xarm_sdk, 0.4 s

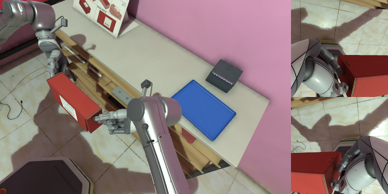R 471 -135 875, -65 74 -17, 20 -4 -98, 9, tips 16 33 134, 17 68 135, 7 47 81, -11 44 72. L 471 113 875, -65 -74 -18, -21 -5 98, 9, tips 16 -32 134, 17 -68 135, 6 -48 80, -11 -44 71. Base. Camera 381 -359 1372, 45 30 -84, 66 -75 9
right.set_servo_cartesian([471.4, -135.3, 874.6, -99.7, -7.1, 42.3])
right.set_gripper_position(70)
right.move_thumb(15.6, 32.8, 134.1)
right.move_index(16.7, 68.1, 135.1)
right.move_middle(6.8, 47.1, 80.6)
right.move_ring(-10.8, 43.6, 71.7)
left.set_servo_cartesian([470.7, 113.0, 874.8, 100.2, -7.0, -42.8])
left.set_gripper_position(78)
left.move_thumb(15.5, -32.1, 134.2)
left.move_index(16.7, -68.0, 135.3)
left.move_middle(6.3, -47.5, 80.0)
left.move_ring(-10.8, -43.7, 71.3)
base.move(0.0, 0.0, 0.0)

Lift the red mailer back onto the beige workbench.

right.set_servo_cartesian([469.7, -130.4, 883.7, -99.9, -6.6, 42.1])
right.set_gripper_position(87)
right.move_thumb(15.7, 30.9, 135.1)
right.move_index(16.5, 68.6, 135.2)
right.move_middle(6.7, 47.0, 80.7)
right.move_ring(-10.8, 42.9, 71.3)
left.set_servo_cartesian([468.7, 107.7, 883.9, 100.5, -6.7, -42.6])
left.set_gripper_position(96)
left.move_thumb(14.7, -30.1, 134.8)
left.move_index(16.0, -68.2, 135.4)
left.move_middle(6.2, -47.5, 79.9)
left.move_ring(-10.8, -43.8, 71.3)
